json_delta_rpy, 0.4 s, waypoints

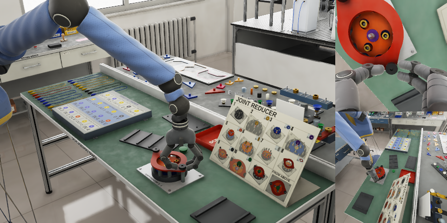R 75 -1011 73, -1 0 -100, 35 -94 0, 30, tips 0 -27 158, 15 26 161, -15 26 160. Base. Camera -1157 -1422 905, 85 32 -41, 32 -94 -6

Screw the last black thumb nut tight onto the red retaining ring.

{"arm": {"position": {"x": 1.0, "y": -1.2, "z": 1.1}, "rotation": {"roll": 0.1, "pitch": -0.1, "yaw": 47.2}, "thumb": {"thumb_x": 0.0, "thumb_y": -0.6, "thumb_z": 0.1}, "index": {"index_x": 0.0, "index_y": 0.1, "index_z": -0.1}, "middle": {"middle_x": 0.0, "middle_y": 0.7, "middle_z": -0.1}}}
